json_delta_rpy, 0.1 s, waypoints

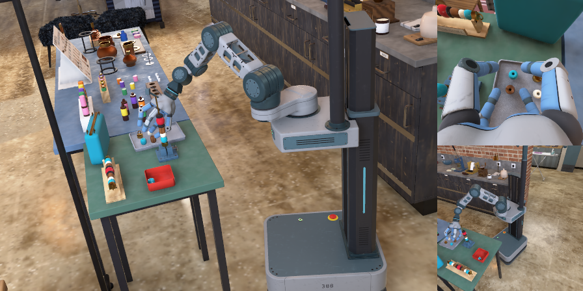R 686 -67 71, 62 35 -71, -9 -86 -50, 67, tips 0 -43 157, 42 0 157, 0 43 157, -43 0 157. Base. Camera 173 1872 1013, 10 -87 -47, -99 -5 -12

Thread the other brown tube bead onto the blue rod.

{"arm": {"position": {"x": 2.0, "y": -0.1, "z": -29.0}, "rotation": {"roll": 0.2, "pitch": -0.1, "yaw": -0.4}, "grip": 0.26, "thumb": {"thumb_x": 0.0, "thumb_y": 15.0, "thumb_z": 0.0}, "index": {"index_x": -13.1, "index_y": 0.0, "index_z": 0.0}, "middle": {"middle_x": 0.0, "middle_y": -14.5, "middle_z": 0.0}, "ring": {"ring_x": 13.2, "ring_y": 0.0, "ring_z": 0.0}}, "base": {"forward": 0.3, "left": 0.0, "turn_left": 0.0}}
